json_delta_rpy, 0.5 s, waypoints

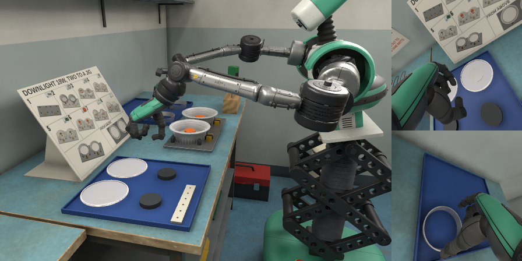R 733 -44 855, 0 0 -100, 88 -48 0, 68, tips 15 -11 123, 15 100 125, 6 44 74, -10 40 66, -22 39 59. L 591 469 904, -1 0 -100, -98 -18 1, 14, tips 17 -26 106, 18 -68 108, 6 -44 74, -10 -40 66, -21 -39 59. Base. Camera 279 1169 1229, 22 -91 -36, -97 -24 0

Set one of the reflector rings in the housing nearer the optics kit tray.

{"right": {"position": {"x": 0.9, "y": -1.8, "z": -16.1}, "grip": 0.42, "thumb": {"thumb_x": 0.1, "thumb_y": 17.8, "thumb_z": 1.3}, "index": {"index_x": -0.4, "index_y": -18.6, "index_z": 0.5}, "middle": {"middle_x": -0.1, "middle_y": 0.3, "middle_z": -0.2}, "ring": {"ring_x": 0.0, "ring_y": 0.4, "ring_z": -0.7}, "little": {"little_x": 0.2, "little_y": 0.0, "little_z": -0.6}}, "left": {"position": {"x": 0.1, "y": 0.0, "z": -0.1}, "rotation": {"roll": -0.1, "pitch": 0.0, "yaw": -0.1}, "thumb": {"thumb_x": -0.1, "thumb_y": 0.7, "thumb_z": -0.4}, "index": {"index_x": -0.3, "index_y": -0.2, "index_z": -0.2}, "middle": {"middle_x": 0.0, "middle_y": 0.1, "middle_z": -0.5}, "ring": {"ring_x": 0.0, "ring_y": 0.0, "ring_z": -0.5}, "little": {"little_x": 0.3, "little_y": 0.0, "little_z": 0.0}}}
